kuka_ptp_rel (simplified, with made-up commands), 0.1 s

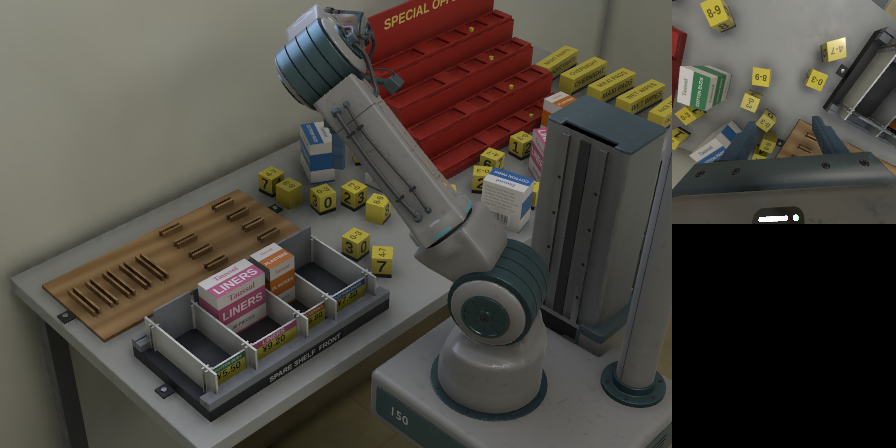R joints 70 45 -64 96 43 67 93, -132 -487 160, 0 1 -100, 85 53 0, 74. Torso joints 544. Base. Camera 965 611 1115, -57 -58 -58, -72 70 0

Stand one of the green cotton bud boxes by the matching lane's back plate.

PTP_REL {A1 3.27, A2 1.96, A3 0.26, A4 -3.03, A5 1.25, A6 1.00, A7 2.63}
